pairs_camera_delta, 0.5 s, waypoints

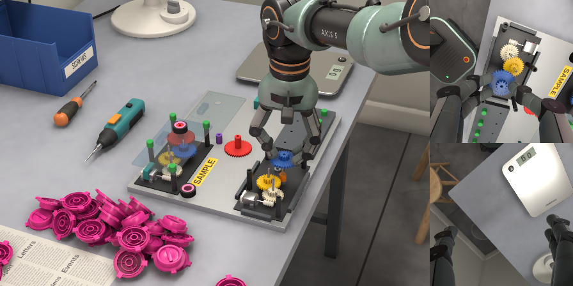R 234 -403 1418, 4 81 59, -83 35 -42, 126, tips 0 -75 146, 12 74 147, -12 74 147. L 112 13 1087, 1 81 59, -99 -8 13, 22, tips 0 19 146, 12 -20 147, -12 -20 147. Base. Camera 735, -4 -81 -59

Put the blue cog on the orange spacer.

R: position x=+0 y=+0 z=+0 rotation rx=+0.0 ry=+0.0 rz=+0.0 | L: position x=-1 y=+3 z=+3 rotation rx=+0.0 ry=-0.1 rz=-0.1 grip=-15 thumb thumb_x=+0 thumb_y=-13 thumb_z=-5 index index_x=+0 index_y=+12 index_z=-4 middle middle_x=+0 middle_y=+10 middle_z=-3 | base forward=+0 left=+0 turn_left=+0.0
